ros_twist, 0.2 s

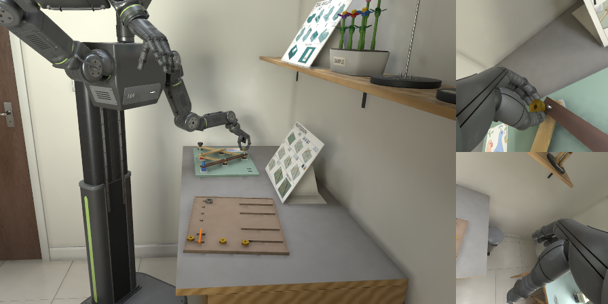R 453 -305 582, 0 0 -100, 100 0 0, 81, tips 13 -10 103, 18 89 104, 3 90 105, -11 90 102, -24 88 86. L 209 697 75, 1 -1 -100, -63 -78 0, 17, tips 13 -25 105, 20 -54 106, 5 -55 105, -8 -36 47, -18 -35 42. Base. Camera 1067 -1019 657, -46 83 -30, 87 50 3

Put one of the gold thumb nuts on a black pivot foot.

right_twist: {linear: {x: 0.000, y: 0.000, z: 0.000}, angular: {x: 0.00, y: 0.00, z: 0.00}}
right_gripper: {position: 0.081}
right_thumb: {thumb_x: 0.000, thumb_y: 0.000, thumb_z: 0.000}
right_index: {index_x: 0.000, index_y: 0.000, index_z: 0.000}
right_middle: {middle_x: 0.000, middle_y: 0.000, middle_z: 0.000}
right_ring: {ring_x: 0.000, ring_y: 0.000, ring_z: 0.000}
right_little: {little_x: 0.000, little_y: 0.000, little_z: 0.000}
left_twist: {linear: {x: 0.018, y: -0.016, z: -0.007}, angular: {x: 0.00, y: 0.00, z: 0.00}}
left_gripper: {position: 0.002}
left_thumb: {thumb_x: 0.000, thumb_y: 0.000, thumb_z: 0.000}
left_index: {index_x: 0.000, index_y: 0.000, index_z: 0.000}
left_middle: {middle_x: 0.000, middle_y: 0.000, middle_z: 0.000}
left_ring: {ring_x: 0.000, ring_y: 0.000, ring_z: 0.000}
left_little: {little_x: 0.000, little_y: 0.000, little_z: 0.000}
cmd_vel: {linear: {x: 0.000, y: 0.000}, angular: {z: 0.00}}
